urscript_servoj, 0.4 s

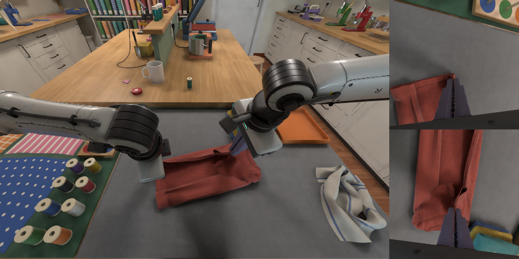R joints 114 40 -110 124 -90 71 -22, 417 -124 893, 24 6 -97, 94 25 25, 3. L joints 91 32 -93 130 70 -95 22, 391 113 860, 34 9 -94, 90 24 35, 3. Torso joints 287. Base. Head 0 46. Camera 151 0 1257, 70 0 -72, 0 -100 0
servoj([1.9937, 0.6953, -1.9188, 2.1614, -1.5743, 1.2378, -0.3790]) # right
rq_move(248) # right
servoj([1.5942, 0.5628, -1.6294, 2.2673, 1.2202, -1.6583, 0.3826]) # left
rq_move(249) # left
set_torso([0.287])
set_base([0.000, 0.000, 0.0000])
set_head([-0.0009, 0.7982])

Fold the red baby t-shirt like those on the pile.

servoj([1.9882, 0.7561, -1.9596, 2.3341, -1.7106, 1.2141, -0.2374]) # right
rq_move(243) # right
servoj([1.5818, 0.5080, -1.6822, 2.3389, 1.1159, -1.7156, 0.5138]) # left
rq_move(255) # left
set_head([-0.0009, 0.8002])
